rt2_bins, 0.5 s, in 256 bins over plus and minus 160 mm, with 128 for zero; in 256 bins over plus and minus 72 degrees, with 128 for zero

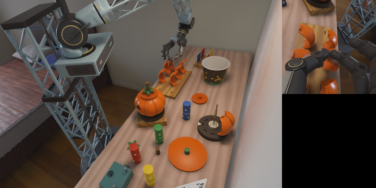R 517 343 180, -45 -63 -64, -88 42 21, 0, tips 0 -11 176, 30 51 178, 0 11 176, -30 50 178. Base. Camera 510 -794 818, -17 75 -64, 99 10 -14

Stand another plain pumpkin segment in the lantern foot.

0 128 128 142 128 128 128 255 128 128 128 128 128 128 128 128 128 128 128 128 128 128 128
